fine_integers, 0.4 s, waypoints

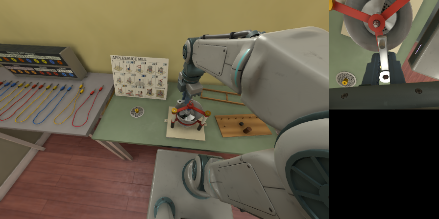R 343 101 263, 0 0 -100, -89 -46 0, 13. Base. Camera -4 159 651, 58 7 -81, 12 -99 0
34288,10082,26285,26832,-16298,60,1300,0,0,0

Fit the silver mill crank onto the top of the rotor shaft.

37314,2611,28142,22631,-21755,68,0,6,2,-4
